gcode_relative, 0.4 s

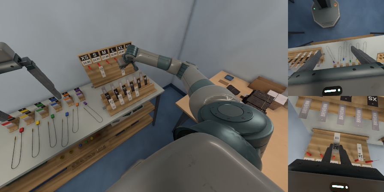R 790 -324 177, 70 0 -71, 0 100 0, 27. L 473 130 373, 0 0 -100, 0 100 0, 128. Base. Camera 118 -47 620, 53 -39 -75, -60 -80 0

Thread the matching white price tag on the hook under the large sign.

T1 G91 G1 X25.4 Y-0.9 Z1.2 A0.0 B0.0 C0.0 S24.5
